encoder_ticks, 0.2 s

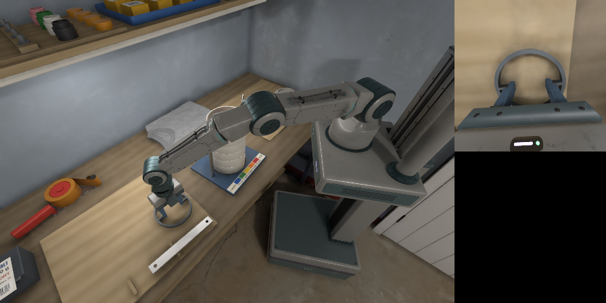R joints -33 77 -11 44 13 60 56, 670 336 25, -1 0 -100, -54 -84 0, 62. Torso joints 595. Base. Camera 368 668 736, 17 -67 -73, -98 -21 -3
1674,2925,1921,2552,2194,2729,2691,62,595,0,0,2048

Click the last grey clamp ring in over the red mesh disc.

1674,2924,1920,2553,2194,2729,2691,76,595,0,0,2048
